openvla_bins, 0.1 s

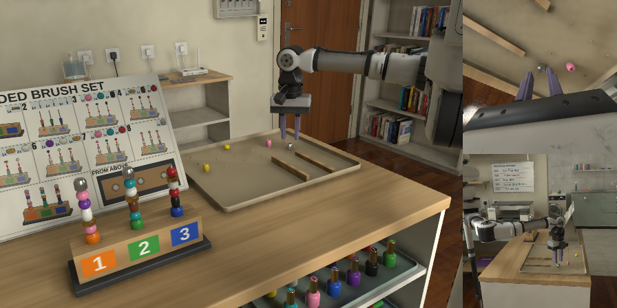R 174 -57 1077, 5 91 40, -96 -6 26, 27. Base. Camera 426, -3 -92 -39

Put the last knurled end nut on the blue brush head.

127 132 130 128 128 128 62 128 128 128
